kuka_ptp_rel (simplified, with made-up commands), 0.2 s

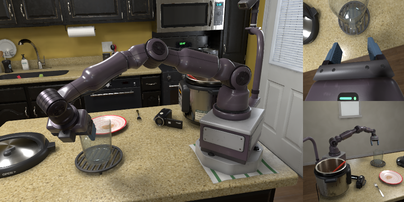R joints -51 67 35 49 -62 100 -45, 306 421 1115, 37 -52 -77, -82 -58 0, 70. Camera -214 749 1420, 57 -75 -35, -80 -59 -4

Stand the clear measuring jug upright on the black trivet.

END
